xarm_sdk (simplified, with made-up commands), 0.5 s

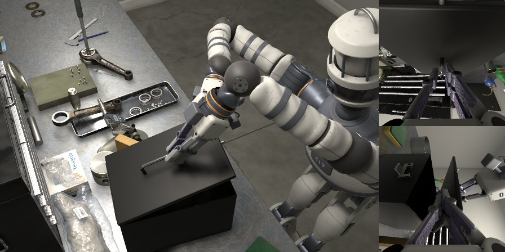R 455 -89 220, 65 75 -8, 5 7 100, 0. L 549 -35 258, 57 -15 -81, 17 98 -6, 17. Camera 760 452 929, -30 -60 -74, -89 45 0
right.set_servo_cartesian([455.3, -89.3, 220.2, 94.8, 0.3, 139.1])
right.set_gripper_position(0)
left.set_servo_cartesian([549.3, -35.3, 258.3, -175.8, 35.6, 172.6])
left.set_gripper_position(120)

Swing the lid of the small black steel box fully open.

right.set_servo_cartesian([454.6, -89.6, 220.9, 94.9, 0.3, 139.1])
right.set_gripper_position(3)
left.set_servo_cartesian([541.4, -32.4, 270.3, -175.3, 36.1, 173.4])
left.set_gripper_position(275)
